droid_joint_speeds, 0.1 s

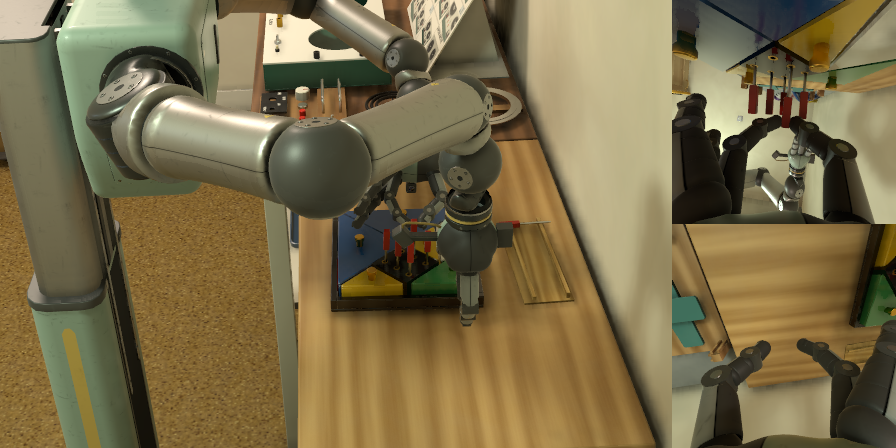R joints 113 53 -116 117 -73 11 64, 472 -254 154, 1 9 -100, 3 100 9, 30, tips 0 -25 145, 23 102 130, 0 23 146, -23 103 129. L joints 56 54 -78 112 -36 23 -42, 425 15 118, -12 -89 -43, 99 -12 -4, 6, tips 0 15 144, 23 -89 139, 0 -9 147, -23 -84 142. Torso joints 775. Camera 306 -1386 1036, 0 84 -55, 100 -3 -4

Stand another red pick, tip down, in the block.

[0.00, 0.00, 0.00, 0.00, 0.00, 0.00, 0.00, 0.76, 0.000, 0.000, 0.000, 0.000, 0.000, 0.000, 0.000, 0.000, 0.000, 0.000, 0.000, 0.000, -0.08, -0.03, -0.01, -0.09, 0.04, 0.00, 0.02, 1.00, 0.000, 0.000, 0.000, 0.000, 0.000, 0.000, 0.000, 0.000, 0.000, 0.000, 0.000, 0.000, 0.000]
